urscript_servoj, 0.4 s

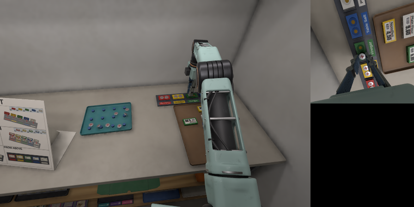R joints -4 65 -10 41 9 75 74, 716 1 53, 0 0 -100, -98 -22 0, 23. Torso joints 349. Base. Camera 1 143 638, 71 7 -70, 10 -99 0
servoj([-0.0632, 1.1374, -0.1772, 0.7156, 0.1635, 1.3004, 1.2934])
rq_move(213)
set_torso([0.349])
set_base([0.000, 0.000, 0.0000])

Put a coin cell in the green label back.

servoj([-0.0562, 1.1384, -0.1713, 0.7248, 0.1694, 1.2914, 1.2854])
rq_move(224)
